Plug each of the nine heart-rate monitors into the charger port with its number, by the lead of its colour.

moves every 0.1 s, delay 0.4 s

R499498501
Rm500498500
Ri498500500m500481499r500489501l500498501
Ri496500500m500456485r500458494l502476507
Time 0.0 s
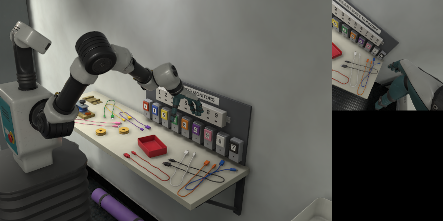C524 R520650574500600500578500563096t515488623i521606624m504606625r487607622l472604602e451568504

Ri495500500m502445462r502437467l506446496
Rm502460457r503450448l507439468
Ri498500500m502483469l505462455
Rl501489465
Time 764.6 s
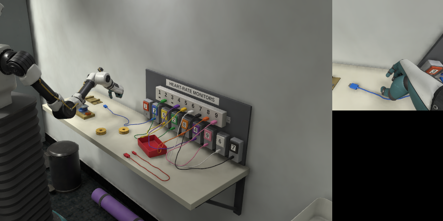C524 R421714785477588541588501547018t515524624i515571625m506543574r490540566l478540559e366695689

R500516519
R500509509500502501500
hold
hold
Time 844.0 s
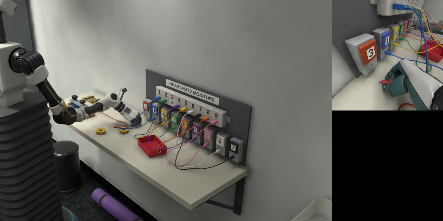C524 R461740747531585544581500442004t515534625i516559626m507545565r490542558l478541552e369701684

Rt499499500i499500500
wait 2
R500499498499493500500
R500499497499486500500
R500499497500488499500
Rt498499500i499501500
R499499500500499500500
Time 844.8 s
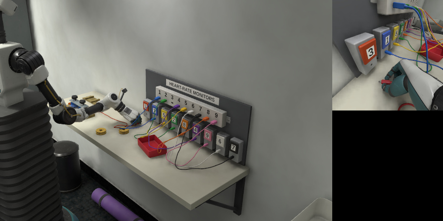C524 R461740747531585544581501442004t516533624i516560626m507545565r490542558l478541552e369701684

hold
hold
Rt499505500i501495500m499499509r500498508l501498507
Ri501494500
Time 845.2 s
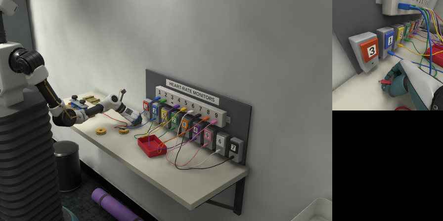C524 R461740746525585547588500453005t516533624i516560626m507545565r490542558l478541552e369702679

R499499500t499505500i501493500
Rt500507498i501492497
Rt501519492i503481491m500500498r500501498l500501498
Rt503530486i506471484m500500497r500500497l501500497
Rt503533484i506470483m500500497r500500497l501501497
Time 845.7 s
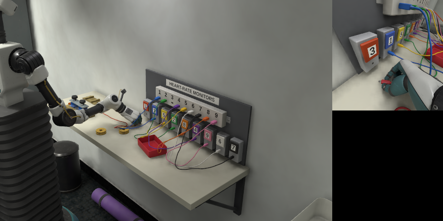C524 R461740747525585547588500453002t516534625i516558626m506544572r490540564l479539558e369702679

Ri506470484m500500497r500500497l501501498
Rt502525490i505476489m500500497r500500497l501500498
Rt501516494i503484493m500500497l500500498
Rt500515495i502486494m500500497r500501497l500500498
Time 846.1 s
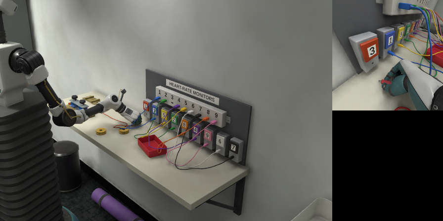C524 R461741746525585547588500453000t516535624i516556625m506544572r490540564l479539557e369702678

Rm500500497r500501497l500500498
Ri502485494m500500497l500501498
hold
Rm500500497r500501498l500501499
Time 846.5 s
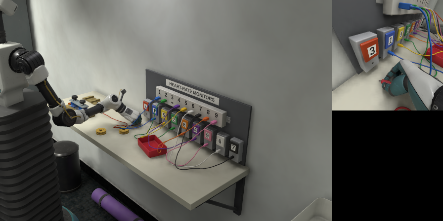C524 R461741746525585547588500453000t516535624i516556626m506544568r490540560l479540555e369702678

hold
hold
Rm500501499r499502499l500501499
hold
R499499501
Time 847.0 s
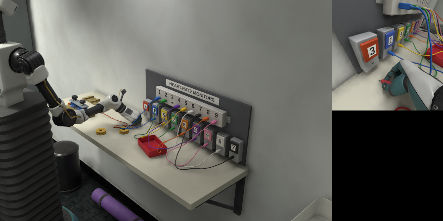C524 R461740746525585547588500453000t516535624i516557625m506544564r490541557l478541552e369702679

hold
Rt501517494i503483494
Rt501515495i503485495
hold
Ri502484494
Rt501516494i502483493
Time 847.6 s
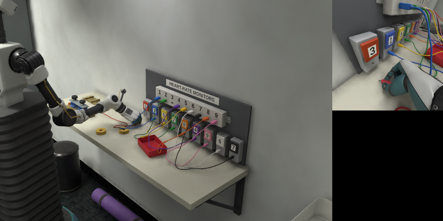C524 R461740747525585547588500453001t516535624i516557625m506545563r490543556l478542551e369701679

Rt502518493i503481492
Rt501516494i503483493
Rt501515495i502485494
hold
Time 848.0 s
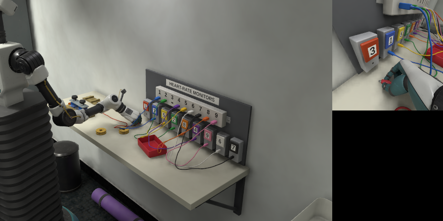C524 R461740747525585547588500453001t516536624i516557626m506545562r490543556l478542551e369702679

Rt501516494i502483493
Rt502515495i502484494
R499497500500501500500t502516495
R499492499500504500500
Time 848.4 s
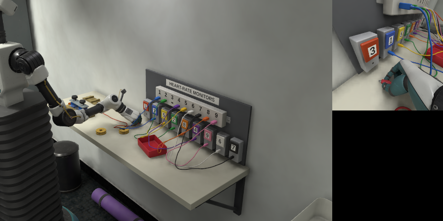C524 R461741747525585547588500453000t516536624i517557626m506545562r490543556l478542551e369702679

R498487499500507499500t501515495
R498486499500508499500
R498487499500509500500
R499488499500509500500
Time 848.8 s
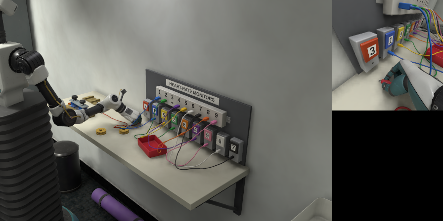C524 R461740747525585547588500452001t516536624i517557626m506545562r490543556l478542551e369702679

R499489500500509500500
R499491500500508500500
R499492500500508500500
R500491500500509500500
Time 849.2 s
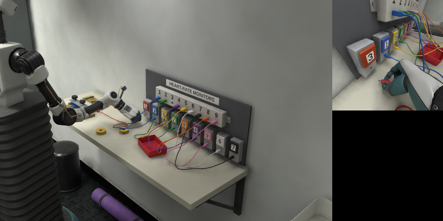C524 R461736746531585543582500442001t516536624i517557626m506545562r490543556l478542551e369701681

R499491500500509500500
R499492500500508500500
R499493500500506500500
hold
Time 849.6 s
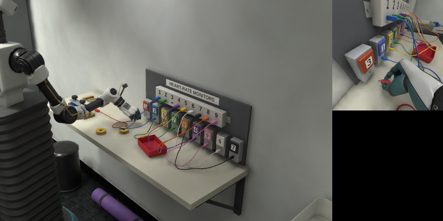C524 R461733746535585540575500433001t516536624i517557626m506545562r490543556l478542551e369700685

hold
hold
R500498501500502499500
R502498503501503499500
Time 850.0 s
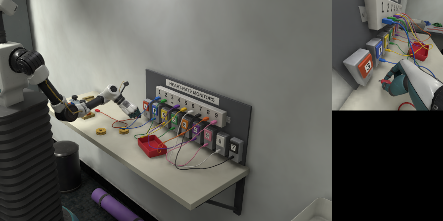C524 R461730746539585536567500426001t516536624i517557626m506545562r490543556l478542551e370699689

R502499504501503499500
R502499504501503499500
R502499504501504499500
R503498504501504499500
R502498503501504499500
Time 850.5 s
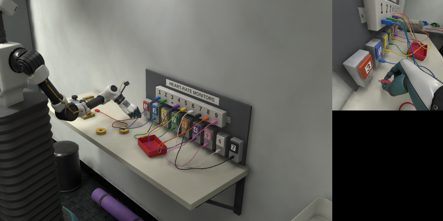C524 R462730746541584535566500425001t516536624i517557626m506545562r490543556l478542551e370699691

R502498503501503499500
R502498504501503499500t503515495
R502499504501504499500
R502498504501504499500
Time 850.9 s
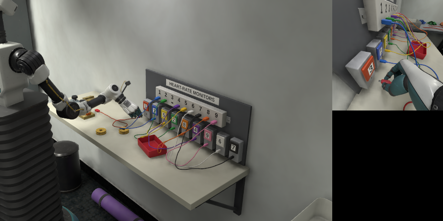C524 R463730748543583534562500421001t516536624i517557626m506545562r490543556l478542551e371697694

R502498503501504499500
R502498503501503499500
R502498503501503499500
R502498503501504499500
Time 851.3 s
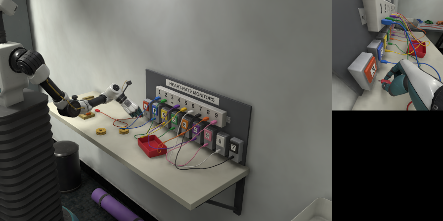C524 R465730749546582533558501419001t517536624i517557626m506545562r490543556l478542551e372696697

R502499503501504499500
R501498502501502499500
hold
hold
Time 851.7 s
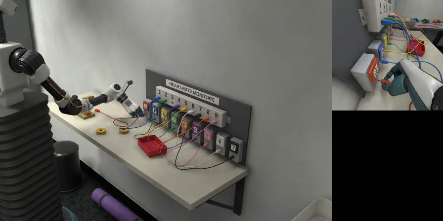C524 R466730751548581532554501416001t517536624i517557626m506545562r490543556l478542551e373694700

hold
hold
hold
hold
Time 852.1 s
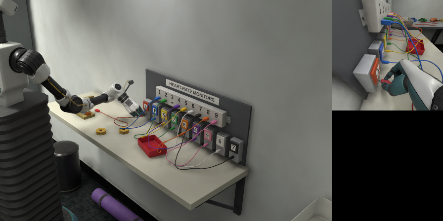C524 R467730752550581531551501414001t517536624i517557626m506545562r490543556l478542551e373693702

Rt501515495
R499498499
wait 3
R498498500
R498498501
R499498502
R500498502
R501498502
R501498502
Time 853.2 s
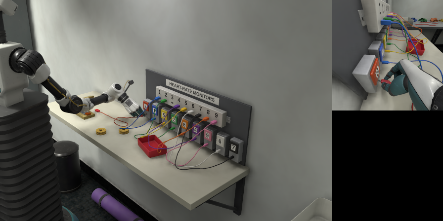C524 R467730751550581531551501414001t517536624i517557626m506545562r490543556l478542551e373693701

R501498502500502500500
R501498503500503500500
Rt502518493i503481492
R500498502t502521492i503478490
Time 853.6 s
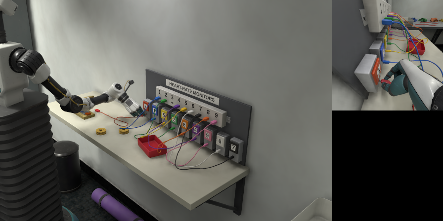C524 R468730752550581531551501414001t517536624i517557626m506545562r490543556l478542551e374692702

Rt503524490i503475488
Rt503526489i501471485
Rt505529487i504469484
Rt506531485i507469483
